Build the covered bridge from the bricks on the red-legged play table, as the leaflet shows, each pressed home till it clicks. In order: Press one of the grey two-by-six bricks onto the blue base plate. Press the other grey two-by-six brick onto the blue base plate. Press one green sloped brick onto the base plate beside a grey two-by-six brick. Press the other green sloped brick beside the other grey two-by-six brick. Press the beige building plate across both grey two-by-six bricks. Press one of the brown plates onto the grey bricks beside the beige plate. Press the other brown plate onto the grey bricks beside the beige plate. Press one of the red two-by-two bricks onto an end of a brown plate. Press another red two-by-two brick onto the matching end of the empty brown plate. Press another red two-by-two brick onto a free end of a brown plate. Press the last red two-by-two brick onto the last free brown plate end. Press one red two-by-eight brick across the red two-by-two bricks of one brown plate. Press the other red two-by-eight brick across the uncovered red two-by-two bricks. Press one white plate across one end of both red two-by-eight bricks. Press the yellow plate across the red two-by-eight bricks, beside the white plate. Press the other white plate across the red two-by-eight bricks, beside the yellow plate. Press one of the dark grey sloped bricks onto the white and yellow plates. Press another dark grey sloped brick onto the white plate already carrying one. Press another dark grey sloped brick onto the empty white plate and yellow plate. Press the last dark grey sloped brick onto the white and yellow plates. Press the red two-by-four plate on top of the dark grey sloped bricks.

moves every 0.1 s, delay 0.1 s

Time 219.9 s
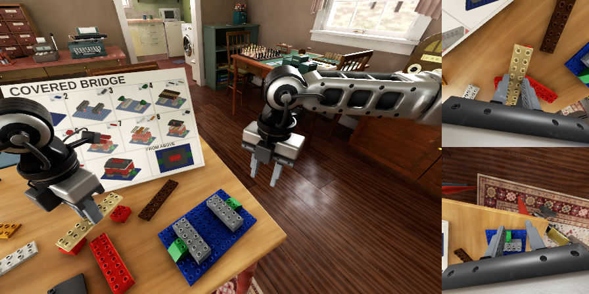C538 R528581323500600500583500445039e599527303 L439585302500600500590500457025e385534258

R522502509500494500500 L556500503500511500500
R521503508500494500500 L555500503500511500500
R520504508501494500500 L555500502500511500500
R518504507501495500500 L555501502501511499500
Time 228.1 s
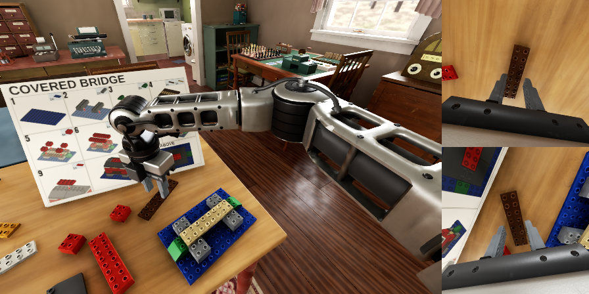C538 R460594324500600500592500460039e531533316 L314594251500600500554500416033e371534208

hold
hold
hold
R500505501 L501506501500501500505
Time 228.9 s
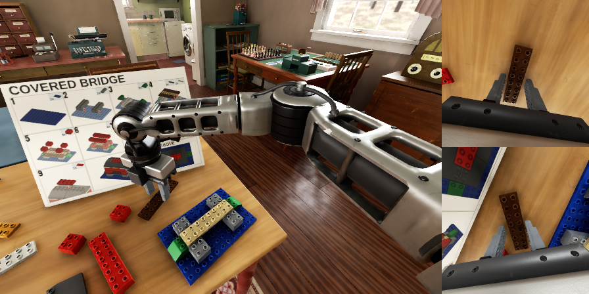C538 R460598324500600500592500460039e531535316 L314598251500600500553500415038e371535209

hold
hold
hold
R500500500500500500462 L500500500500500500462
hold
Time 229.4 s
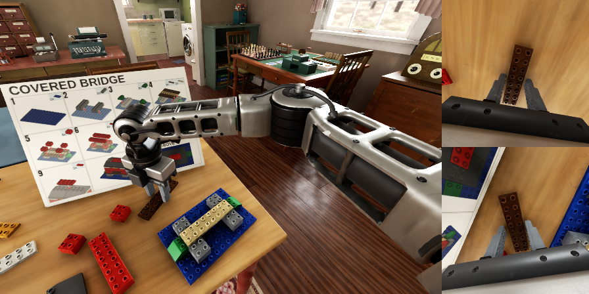C538 R460599324500600500592500460039e531536316 L314599251500600500553500415038e371535209

hold
hold
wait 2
R500496500 L507492502
R501492500 L516485505
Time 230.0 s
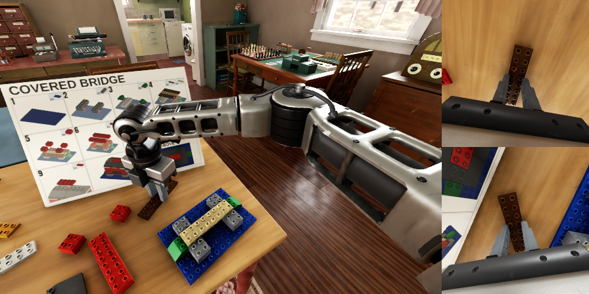C538 R460598324500600500592500460025e531535316 L315598252500600500553500415025e372535208

R504485499 L531484511500499500500
R507481499 L544488516500498500500
R513479498 L551492518500498500500
R520480497 L553496518
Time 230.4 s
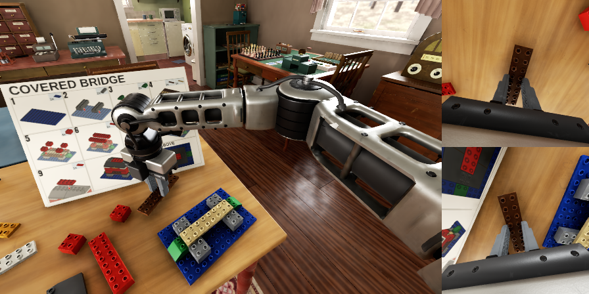C538 R463591324500600500592501460025e535531317 L331592257499600500555501417025e373532198

R526484496 L554498518500499499500
R529489495 L554498519500498499500
R530494495 L554497519500498499500
R530497495 L554497518500498499500
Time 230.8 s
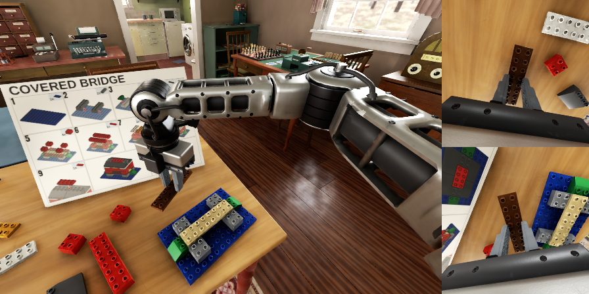C538 R473586322499600501592501460025e544529319 L351591264499600500557500418025e374532196

R531499495 L553497518
R531500495 L553498519500499499500
R531500495 L553498519500499500500
R531500495 L553497518500498500500
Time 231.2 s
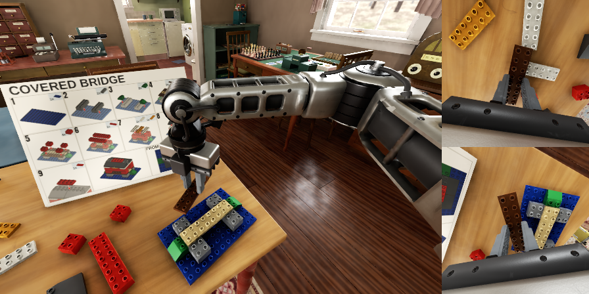C538 R488585319499600500592501460025e560528319 L377590273499600500558500419025e372533201

R531500495 L553497518
R531500496 L553498519500498499500e496504533
R531500496 L552498519e498504537
R531500495 L552497519500498500500e500503542
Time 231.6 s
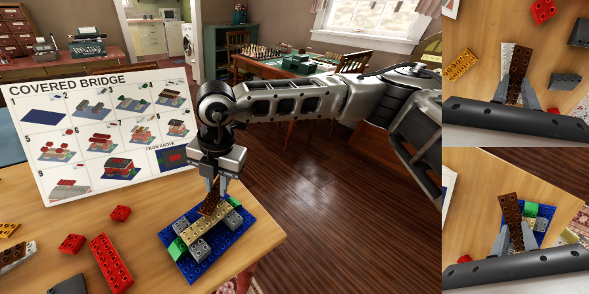C538 R500586317499600500592501460025e571529317 L397589280500600500560500420025e371535210

R531500494 L553497518
R531500495 L553497518500498500500
R531500495 L553497518
R530500495 L553497518500499499500
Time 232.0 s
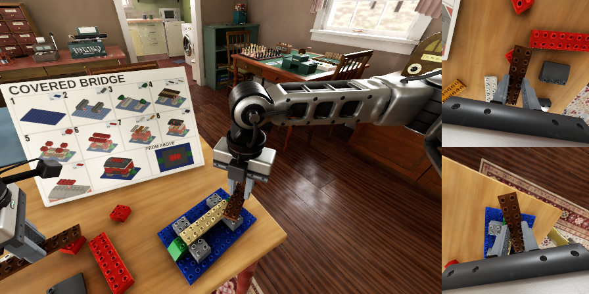C538 R513585315499600500592501460025e584529313 L420588287499600500562500422025e373536230

R530500495 L553497519500498499500
R531500495 L553498519
R531501495e529499479 L552497519
R531501495e526500478 L553497518501499500500
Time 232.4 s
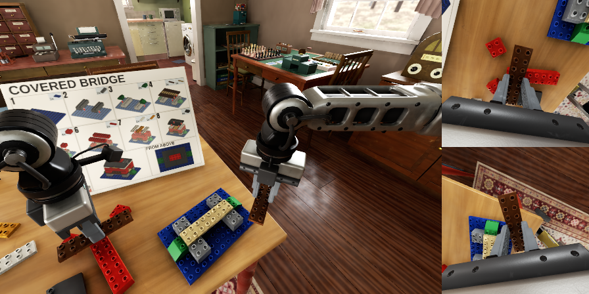C538 R526585313500600500592501460025e596529305 L442586295500600499563500423025e382539252

R531502495e525501476 L553497518501498500500
R530505495 L553498518
R527508496 L553498518500498499500
R524510497 L552499518
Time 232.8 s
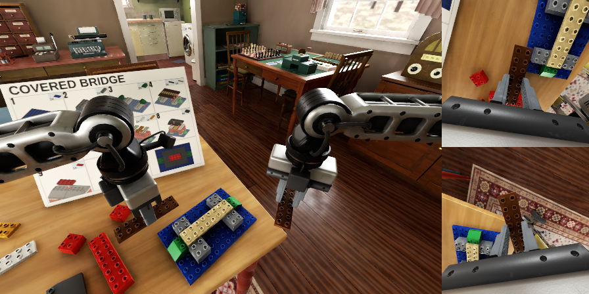C538 R539587311499600500592501460025e608530295 L465585303499600500565500424025e398539271

R518511497 L549502518
R511512498 L544506516501499500500
R505510499 L530511510
R502508500 L515513505
